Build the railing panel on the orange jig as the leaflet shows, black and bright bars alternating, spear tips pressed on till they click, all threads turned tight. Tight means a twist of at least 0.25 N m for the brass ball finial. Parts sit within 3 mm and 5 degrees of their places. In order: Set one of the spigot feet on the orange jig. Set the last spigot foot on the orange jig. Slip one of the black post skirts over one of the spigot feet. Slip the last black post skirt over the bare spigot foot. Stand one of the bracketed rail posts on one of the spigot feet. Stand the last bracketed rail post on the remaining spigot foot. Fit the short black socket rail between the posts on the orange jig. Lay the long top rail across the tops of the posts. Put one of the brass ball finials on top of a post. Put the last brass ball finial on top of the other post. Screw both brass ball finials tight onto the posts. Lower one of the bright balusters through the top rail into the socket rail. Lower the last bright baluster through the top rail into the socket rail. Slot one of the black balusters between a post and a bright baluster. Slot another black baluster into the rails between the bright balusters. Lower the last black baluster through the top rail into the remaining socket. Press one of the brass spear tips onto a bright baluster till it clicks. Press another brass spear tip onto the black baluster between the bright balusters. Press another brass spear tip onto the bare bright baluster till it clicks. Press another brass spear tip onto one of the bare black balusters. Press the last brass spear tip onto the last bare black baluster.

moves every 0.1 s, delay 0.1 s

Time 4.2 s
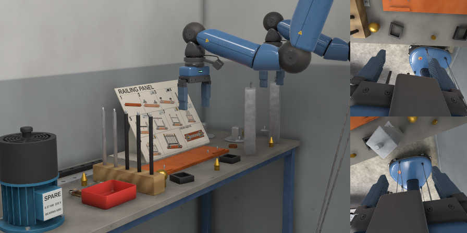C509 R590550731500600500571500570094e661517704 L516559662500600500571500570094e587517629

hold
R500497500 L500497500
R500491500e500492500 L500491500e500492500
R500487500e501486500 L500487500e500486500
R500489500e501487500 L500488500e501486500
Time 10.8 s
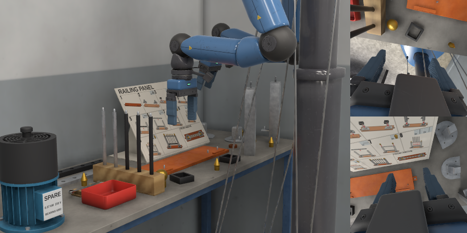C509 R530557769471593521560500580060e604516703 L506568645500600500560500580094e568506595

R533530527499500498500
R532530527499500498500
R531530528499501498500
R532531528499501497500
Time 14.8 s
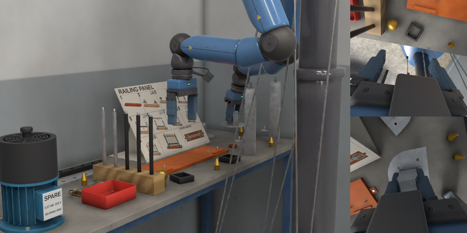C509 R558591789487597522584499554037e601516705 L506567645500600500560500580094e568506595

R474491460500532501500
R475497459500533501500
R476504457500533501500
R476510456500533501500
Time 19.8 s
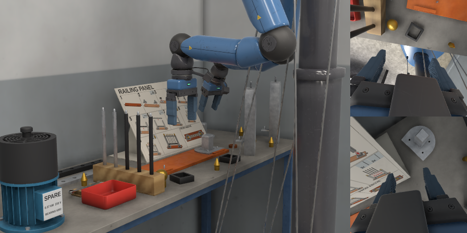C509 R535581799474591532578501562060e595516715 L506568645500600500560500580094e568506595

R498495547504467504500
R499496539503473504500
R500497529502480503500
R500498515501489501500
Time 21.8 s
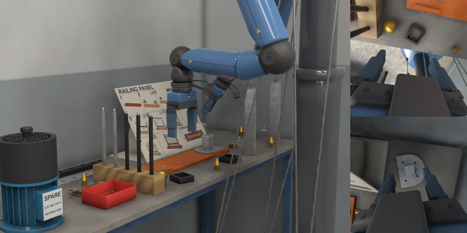C509 R534591823453587515531500595060e588520741 L506580645500600500560500580094e568517595

R500508500e500514498 L500507500e500513500
hold
R500499500
hold
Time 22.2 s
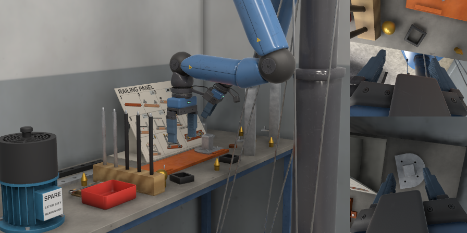C509 R534593823453587515531500595060e588524741 L506581645500600500560500580094e568520595

hold
R497510501
R494521502
R492526503
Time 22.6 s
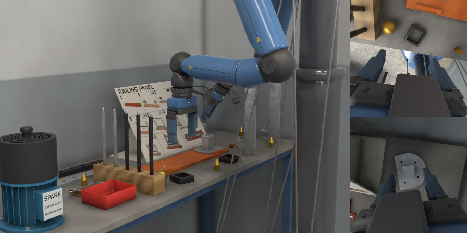C509 R533597824453587515531501595060e587523743 L506581645500600500560500580094e568520595

R492527503
R492524502501500500500
R493520502501500500460
R495515502500500500460
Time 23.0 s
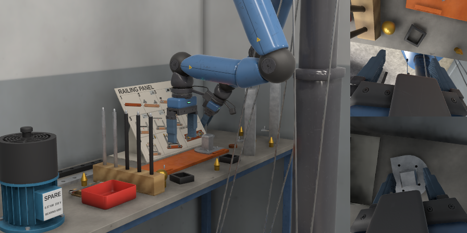C509 R529608825452587516531500595060e583518751 L506581645500600500560500580094e568520595

R498510501500500500460
R499505500
R500502499500500500460
R500500500500500500460
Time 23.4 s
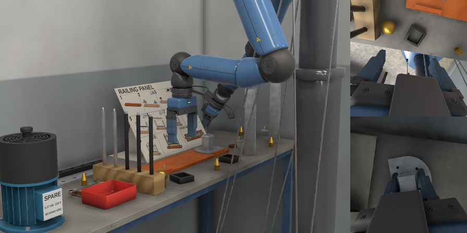C509 R529611825452587516531500595037e581516754 L506582645500600500560500580094e568520595

hold
hold
L500500500
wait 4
R501499500
hold
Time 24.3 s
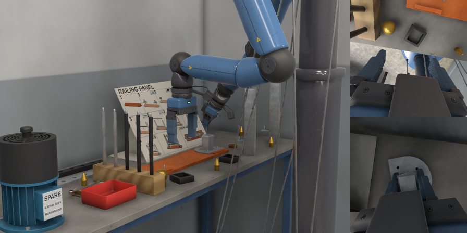C509 R529611825452586516531500595037e581516754 L506582645500600500560500580094e568520595

hold
hold
R500485500
R501470500
R503462498500500499500
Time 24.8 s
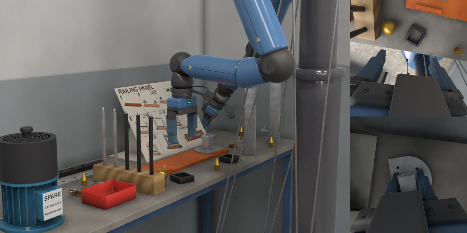C509 R529608825453587515531500595037e583519749 L505582645500600500560500580094e568520595

R508458493500499498500
R518457485499497495500
R527459477498495492500
R528463469498494491500
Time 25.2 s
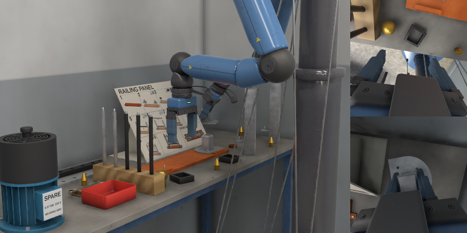C509 R535590820458590513528500596037e588525737 L505582645500600500560500580094e568520595

R524466463498493492500
R516470456498493493500
R508474451499494494500
R499480448500494497500
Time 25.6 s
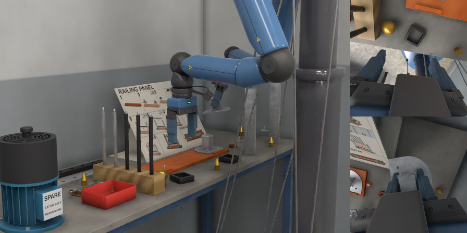C509 R544577803469595507519500598037e593529723 L506582645500600500560500580094e568520595

R492486446500494499500
R486492446501495500500
R482496447501495501500
R478499448500496502500
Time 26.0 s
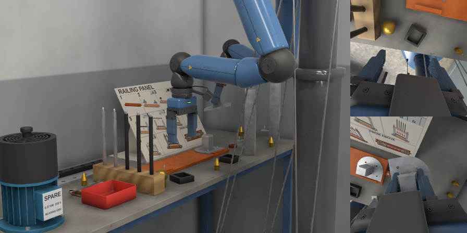C509 R540572782470595506513498599037e597531711 L505582645500600500560500580094e568520595

R474502450501496504500
R472504451501496504500
R472505451500496504500
R472506451500494504500
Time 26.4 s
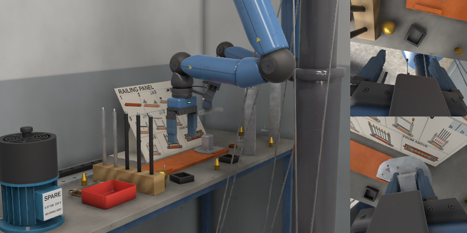C509 R527574758466594505506497600037e607530701 L505582645500600500560500580094e568520595

R472507451500492504500
R472509451500491504500
R472509451500490504500
R472510450499488504500
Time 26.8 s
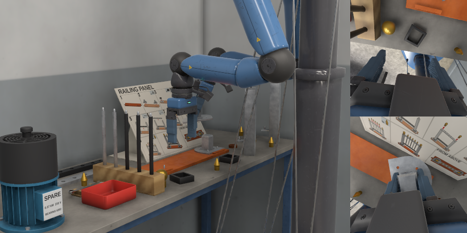C509 R515579737461592502495496600037e611530703 L506582645500600500560500580094e568520595

R472510451499486504500
R472511451499485503500
R473512450498484503500
R473513450498482503500
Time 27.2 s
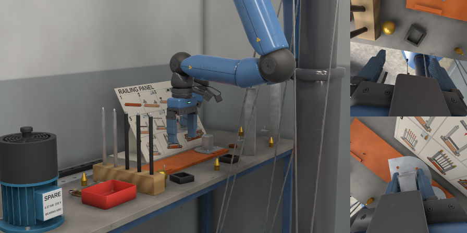C509 R502585716457590492475496597037e605530707 L506582645500600500560500580094e568520595

R473514451498481502500
R474515451498480502500
R474515451498478502500
R474515452497477502500
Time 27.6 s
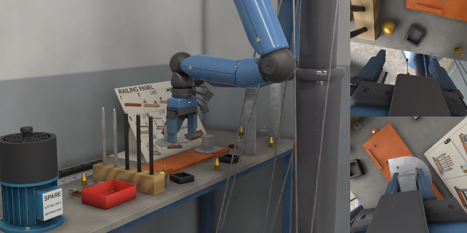C509 R490592694459588477448498585037e592530708 L505582645500600500560500580094e568520595

R475515453497476501500
R480513460498479501500
R485509470499484501500
R492504484499491500500
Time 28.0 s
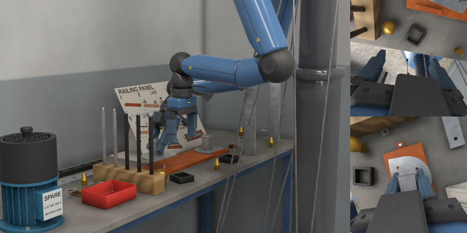C509 R480600676468587462423499564037e575527705 L505582645500600500560500580094e568520595

hold
hold
R500497500
hold
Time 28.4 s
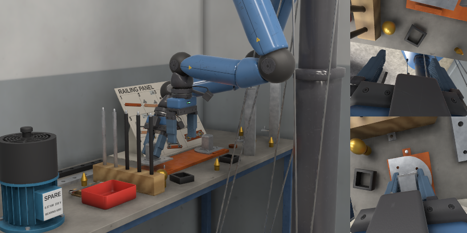C509 R479601673470587460420500560037e573527705 L505582645500600500560500580094e568520595

hold
hold
R499498499
hold
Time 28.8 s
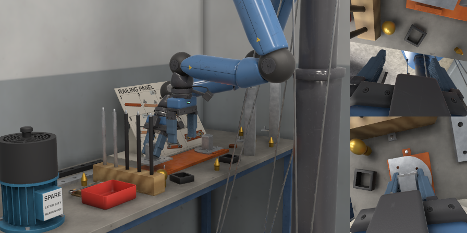C509 R479601673470587460420500560037e573527705 L505582645500600500560500580094e568520595

hold
hold
R501504501
R502510501
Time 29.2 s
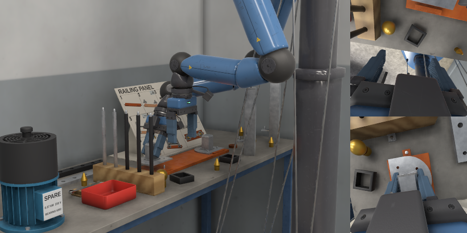C509 R479602673470587460420500560037e572526705 L505582645500600500560500580094e568520595

R502510501
R501508501
R500508500
R501508500
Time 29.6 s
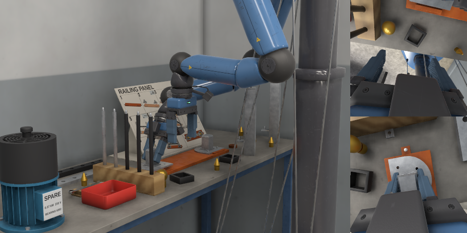C509 R479607673470587460420500560037e570526705 L505582645500600500560500580094e568520595

R501504500
hold
hold
R500501500500500500512
hold
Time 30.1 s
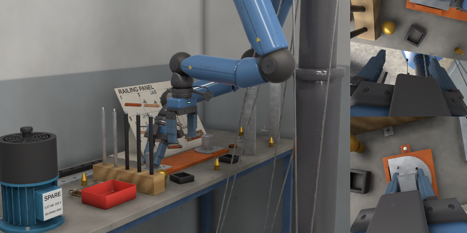C509 R479608673470587460420500560037e570526704 L506582645500600500560500580094e568520595

hold
hold
hold
hold
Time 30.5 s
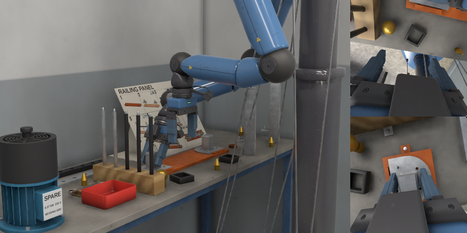C509 R479609673470587460420500560049e570526704 L505582645500600500560500580094e568520595

hold
hold
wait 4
R501486501
R501473501 L500502500500501500486
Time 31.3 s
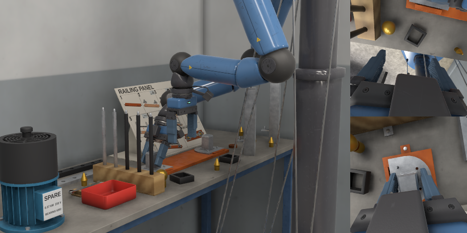C509 R479606673470587460420500560049e571526705 L505582645500600500560500580094e568520595

R501468500 L500511503500505500500
R503467501501499500500 L500523507500510500500
R511469508502497499500 L499533511500515500500
R520472516502495498500 L498537512500517500500
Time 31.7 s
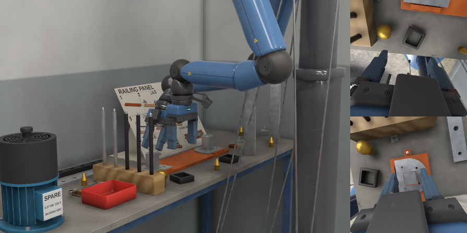C509 R481592675471587461419499559049e577528705 L505591648500600500571500571080e564522595

R529478524504493497500 L499533511500515500500
R536483529506491496500 L500524508501511500500
R540485531506490496500 L500512504
R541485531506490496500 L500503501500501501500
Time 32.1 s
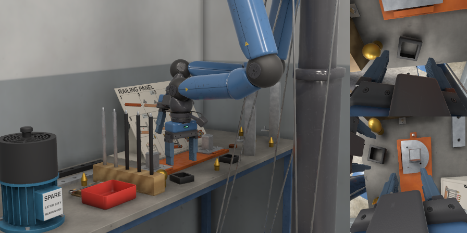C509 R496583687480591464412499548049e588530708 L505602651500600500582500558080e560524597

R540485531506491497500
R538486530506491497500 L501499499500500500500
R532488525506492497500
R524491520505494498500 L500500500
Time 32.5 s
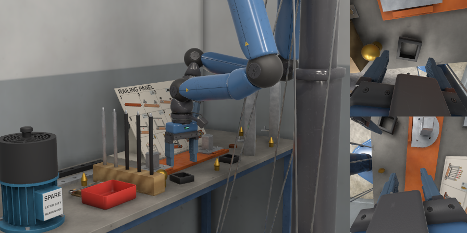C509 R513576699488595471407499536049e599531708 L505602651500600500582500558080e560523596

R513496511
R504499503501499499500
R500500500500499499500
hold
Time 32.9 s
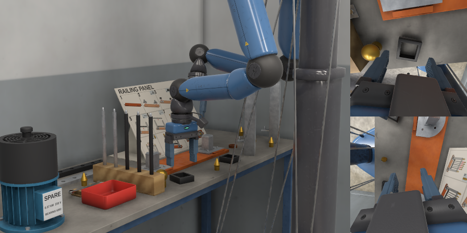C509 R516575701490595472406499533049e601531707 L505602651500600500582500558080e560524596

hold
L500511500
L500522500
L500525500
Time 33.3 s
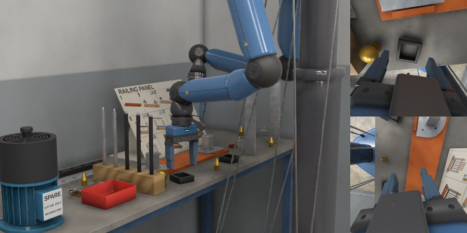C509 R516575701490595472406500533049e600531708 L505607651500600500582500558080e559524597

L499523501500500500460
L499518501500500500460
L500512500500500500460
hold
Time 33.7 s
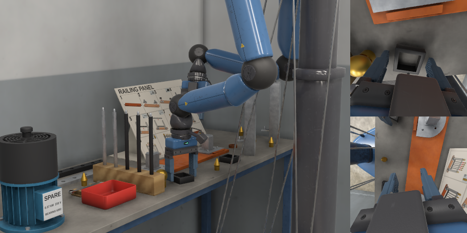C509 R516575701490595472406500533049e600531708 L505616651500600500582500558073e557525599

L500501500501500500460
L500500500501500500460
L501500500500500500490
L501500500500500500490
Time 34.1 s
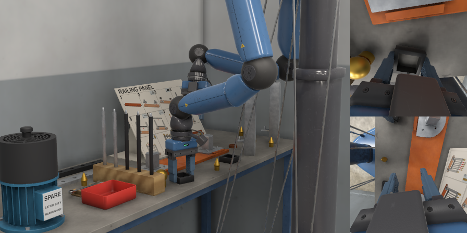C509 R516575701490595472406500533049e600531708 L505616651500600500582500558056e557525599

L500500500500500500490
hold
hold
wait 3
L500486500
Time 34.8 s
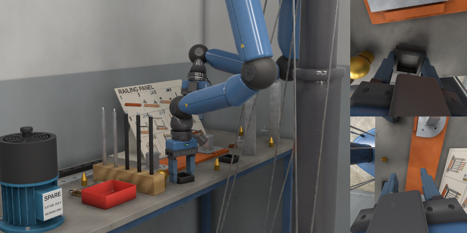C509 R516575701490595472406500533049e600531708 L505616651500600500582500558056e557525599

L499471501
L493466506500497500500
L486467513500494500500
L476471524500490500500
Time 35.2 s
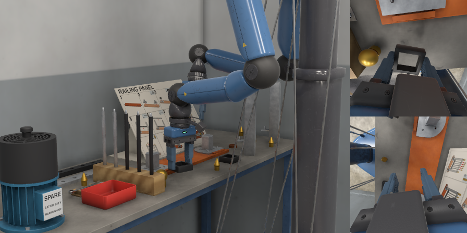C509 R516575701490595472406500533049e600531708 L502602654500600501579500561054e557525599

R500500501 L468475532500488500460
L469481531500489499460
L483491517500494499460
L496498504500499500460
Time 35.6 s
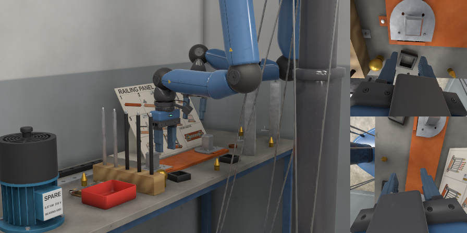C509 R516575702490595472406500533049e601531708 L491594666501600500569499572038e547529609

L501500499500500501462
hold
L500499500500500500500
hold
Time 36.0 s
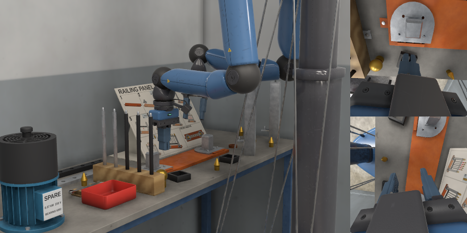C509 R516575701490595472406499533049e601531707 L491594666500600500569500572000e547529609

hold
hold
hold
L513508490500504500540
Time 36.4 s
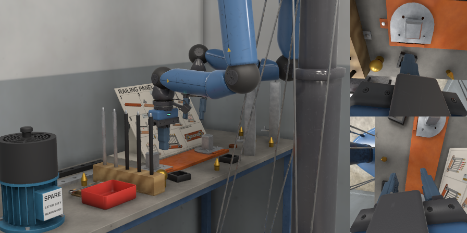C509 R516575702490595472406500533049e601531708 L491594666500600500569500572000e547529609

L525516480500508500540
L528518477500509500540
L524516480500508500540
L515510488500505500540
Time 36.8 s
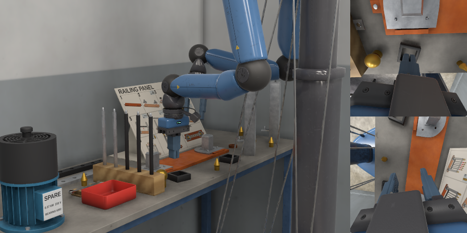C509 R516575702490595472406500533049e601531708 L501601657500600500578500563016e555526600

L505503496500502500540
L500500500500500500540
L499500501500500500535
hold
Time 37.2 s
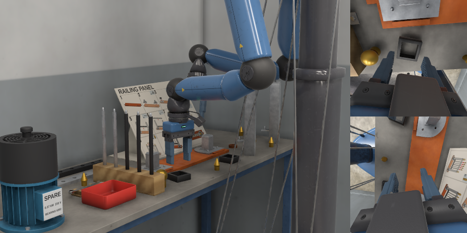C509 R516575702490595472406500533049e601531708 L502602656500600500579500562074e556525599

hold
hold
L500511500
L500523500
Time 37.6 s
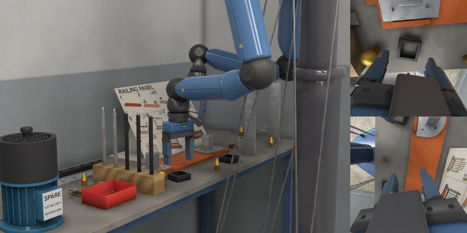C509 R516575702490595472406500533049e601531708 L503604656500600500579500562080e555525599

L500525500
L500523500500499500460
L500517500500499500460
L500512500500500500460
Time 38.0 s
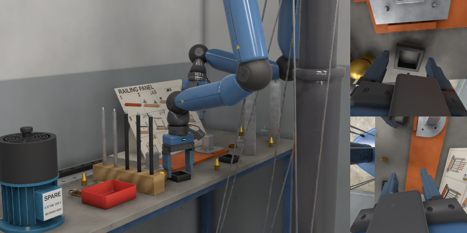C509 R516575702490595472406500533049e601531708 L502614656500600500578500562080e553526602

L500506500
L500501500500500500460
L500500500500500500460
L500500500500500500490
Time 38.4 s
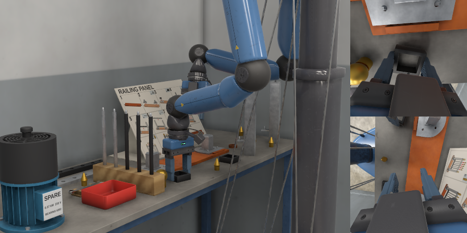C509 R516575702490595472406500533049e601531708 L502616656500600500578500562056e553527602

L500500500500500500490
L500500500500500500490
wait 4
L500486500
L500473500
L497467502500499500500
L491466507500498500500
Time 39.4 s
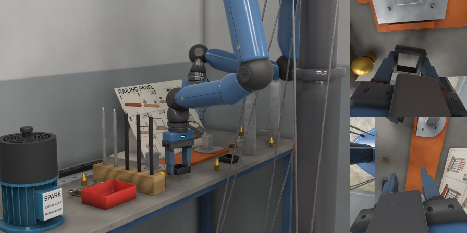C509 R516575702490595472406500533049e601531708 L502606656500600500578500563056e555526600

L480467515500495500500
L470470523500491500500
L466478529499488500500
L466487532499488500500
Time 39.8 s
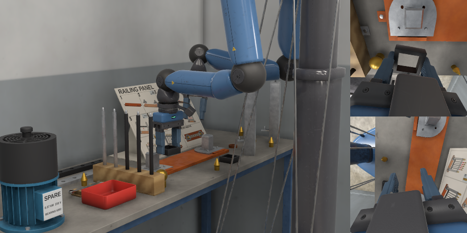C509 R516575702490595472406500533049e601531708 L491593666500600500569500572056e547529609

L471496528500490500500
L478502520501492500500
L489502510
L497500503500499500500
